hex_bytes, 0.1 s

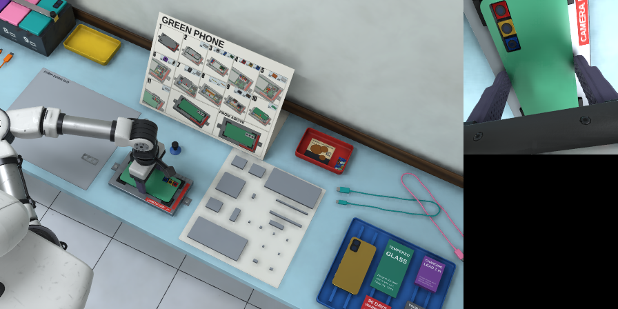R -168 1593 849, 0 100 -1, -46 -1 -89, 75. Base. Camera 1627, 3 86 50, 100 -4 0

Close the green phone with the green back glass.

8008008008008008002F1800800800
